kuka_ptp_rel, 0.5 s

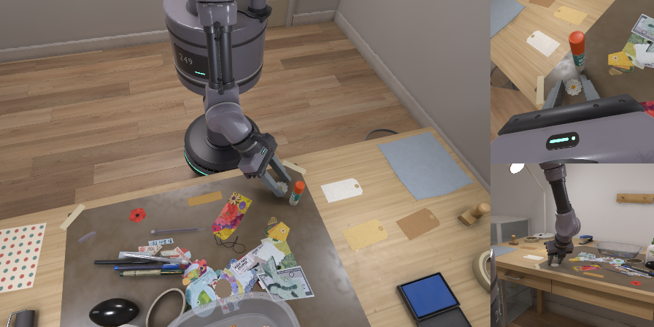R joints -37 63 95 83 39 25, 399 453 18, -5 65 -76, 100 8 0, 39. Torso joints 116. Camera 777 525 668, -50 -25 -83, -49 87 4

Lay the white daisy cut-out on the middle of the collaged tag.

PTP_REL {A1 0.66, A2 -2.19, A3 1.88, A4 1.79, A5 -0.53, A6 0.46}
GRIP(35.8)
